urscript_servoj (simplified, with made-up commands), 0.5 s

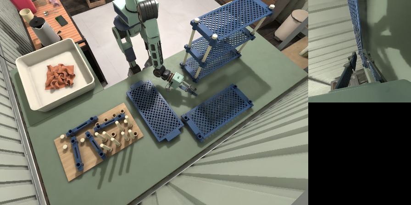R joints 21 76 5 83 -49 -61 102, 775 -50 848, 90 39 -20, -17 -9 -98, 24. Torso joints 383. Base. Camera 976 -564 1738, -32 26 -91, 61 79 1
servoj([0.3694, 1.3181, 0.0812, 1.4506, -0.8504, -1.0570, 1.7792])
rq_move(211)
set_torso([0.383])
set_base([0.000, 0.000, 0.0000])

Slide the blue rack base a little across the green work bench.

servoj([0.3492, 1.4349, 0.0964, 1.2280, -0.9041, -0.9999, 1.8876])
